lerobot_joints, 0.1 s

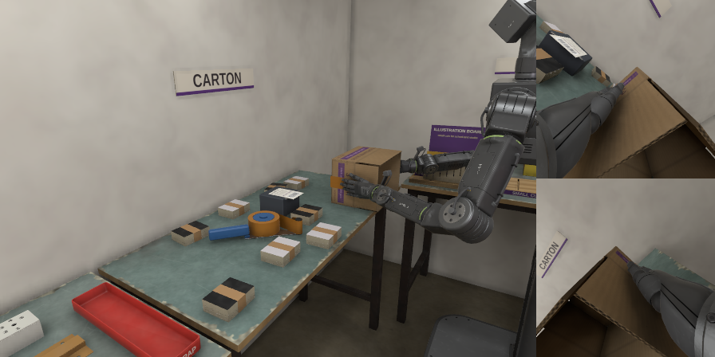R joints -1 42 -29 108 4 1 123, 492 -124 112, 32 95 -3, 94 -32 -7, 25, tips 46 87 62, 22 121 81, 3 129 85, -15 122 82, -33 103 71. L joints 8 40 -38 106 3 0 125, 498 77 109, 23 -97 -3, -97 -24 8, 25, tips 47 -87 62, 23 -121 81, 4 -129 86, -15 -120 85, -33 -102 73. Torso joints 738. Base. Camera 61 1308 531, 56 -77 -30, -81 -58 -4
{"right_j1.pos": -0.5, "right_j2.pos": 42.3, "right_j3.pos": -29.1, "right_j4.pos": 108.4, "right_j5.pos": 4.5, "right_j6.pos": 1.2, "right_j7.pos": 123.4, "right_grip.pos": 32, "right_thumb_x.pos": 46.4, "right_thumb_y.pos": 87.0, "right_thumb_z.pos": 62.1, "right_index_x.pos": 22.3, "right_index_y.pos": 120.7, "right_index_z.pos": 81.3, "right_middle_x.pos": 3.2, "right_middle_y.pos": 129.2, "right_middle_z.pos": 84.9, "right_ring_x.pos": -14.7, "right_ring_y.pos": 121.6, "right_ring_z.pos": 81.9, "right_little_x.pos": -33.3, "right_little_y.pos": 103.3, "right_little_z.pos": 71.4, "left_j1.pos": 7.8, "left_j2.pos": 39.9, "left_j3.pos": -38.5, "left_j4.pos": 105.5, "left_j5.pos": 3.3, "left_j6.pos": 0.3, "left_j7.pos": 125.2, "left_grip.pos": 31, "left_thumb_x.pos": 46.6, "left_thumb_y.pos": -87.4, "left_thumb_z.pos": 62.4, "left_index_x.pos": 22.7, "left_index_y.pos": -120.8, "left_index_z.pos": 80.9, "left_middle_x.pos": 3.9, "left_middle_y.pos": -128.7, "left_middle_z.pos": 85.8, "left_ring_x.pos": -14.5, "left_ring_y.pos": -119.5, "left_ring_z.pos": 84.8, "left_little_x.pos": -33.0, "left_little_y.pos": -102.0, "left_little_z.pos": 73.3, "t1.pos": 737.7, "forward.pos": 0.0, "left.pos": 0.0, "turn_left.pos": 0.0}

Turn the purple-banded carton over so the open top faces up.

{"right_j1.pos": -0.7, "right_j2.pos": 42.4, "right_j3.pos": -29.2, "right_j4.pos": 108.4, "right_j5.pos": 4.5, "right_j6.pos": 1.6, "right_j7.pos": 123.5, "right_grip.pos": 31, "right_thumb_x.pos": 46.0, "right_thumb_y.pos": 87.4, "right_thumb_z.pos": 62.3, "right_index_x.pos": 21.9, "right_index_y.pos": 119.6, "right_index_z.pos": 81.7, "right_middle_x.pos": 3.3, "right_middle_y.pos": 127.7, "right_middle_z.pos": 86.8, "right_ring_x.pos": -14.7, "right_ring_y.pos": 121.3, "right_ring_z.pos": 82.2, "right_little_x.pos": -33.3, "right_little_y.pos": 102.9, "right_little_z.pos": 71.3, "left_j1.pos": 7.9, "left_j2.pos": 39.9, "left_j3.pos": -38.6, "left_j4.pos": 105.6, "left_j5.pos": 3.3, "left_j6.pos": 0.3, "left_j7.pos": 125.3, "left_grip.pos": 31, "left_thumb_x.pos": 46.7, "left_thumb_y.pos": -88.1, "left_thumb_z.pos": 62.7, "left_index_x.pos": 22.7, "left_index_y.pos": -120.0, "left_index_z.pos": 81.7, "left_middle_x.pos": 3.9, "left_middle_y.pos": -128.7, "left_middle_z.pos": 85.0, "left_ring_x.pos": -15.0, "left_ring_y.pos": -121.5, "left_ring_z.pos": 80.7, "left_little_x.pos": -33.0, "left_little_y.pos": -101.0, "left_little_z.pos": 73.3, "t1.pos": 736.2, "forward.pos": -0.2, "left.pos": -0.2, "turn_left.pos": 0.0}
